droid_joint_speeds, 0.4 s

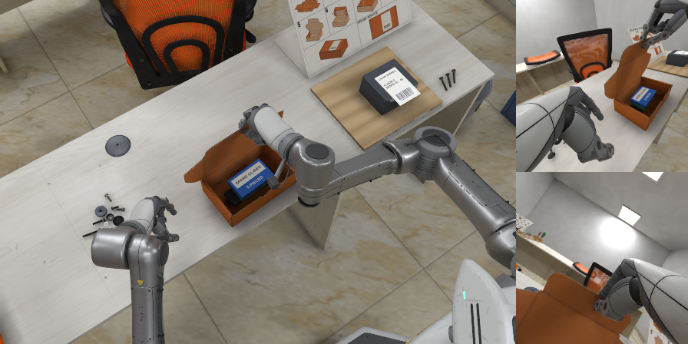R joints 67 26 -59 106 0 -82 78, 725 56 247, 62 15 -77, 77 6 63, 0, tips 17 42 134, 18 55 136, 7 47 71, -11 44 62. L joints 34 50 -3 109 77 -87 25, 638 306 145, -15 -40 -90, -94 34 0, 31, tips 13 -18 134, 16 -83 136, 7 -47 80, -11 -44 71. Torso joints 574. Base. Camera 120 372 1302, 41 -24 -88, -52 -86 -1

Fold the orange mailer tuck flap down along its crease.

[-0.28, 0.03, -0.27, -0.02, -1.09, 0.25, 0.37, 1.00, 0.000, 0.000, 0.000, 0.000, 0.000, 0.000, 0.000, 0.004, -0.007, 0.000, 0.004, -0.004, 0.01, 0.00, 0.00, -0.01, 0.00, 0.00, 0.00, 0.70, 0.000, 0.000, 0.000, 0.000, 0.000, 0.000, 0.000, 0.000, 0.000, 0.000, 0.000, 0.000, -0.002, 0.000, 0.000, 0.000]
